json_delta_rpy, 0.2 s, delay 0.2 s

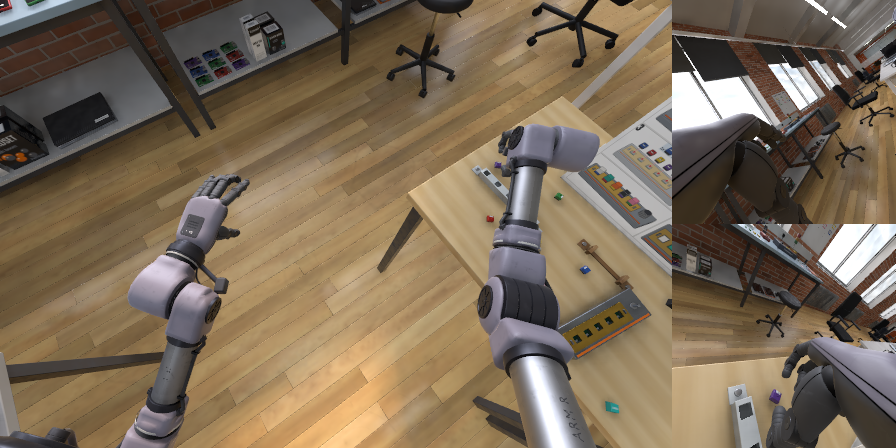R 719 -328 36, -1 1 -100, 100 -3 -1, 23, tips 16 20 108, 23 73 110, 5 44 74, -11 40 66, -27 38 60. L 428 271 108, 63 -10 -77, -77 4 -63, 96, tips 15 12 123, 26 -105 124, 5 -106 125, -16 -106 122, -40 -102 103. Base. Camera 215 11 683, 36 7 -93, 20 -98 0

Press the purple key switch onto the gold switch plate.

{"right": {"position": {"x": 0.3, "y": -0.4, "z": 0.2}, "rotation": {"roll": 0.0, "pitch": 0.0, "yaw": -0.2}}}
